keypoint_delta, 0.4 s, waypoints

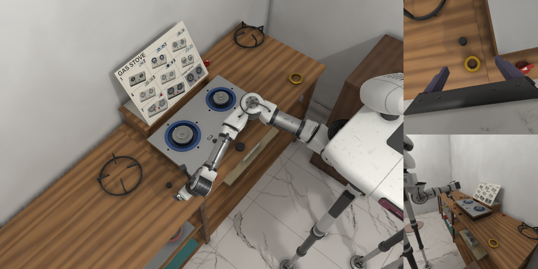R -152 1375 594, -38 86 35, 67 -1 75, 106. Base. Camera 2263, -5 85 53, 100 6 0

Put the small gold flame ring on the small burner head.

R492556506522500525478500475 B500500500
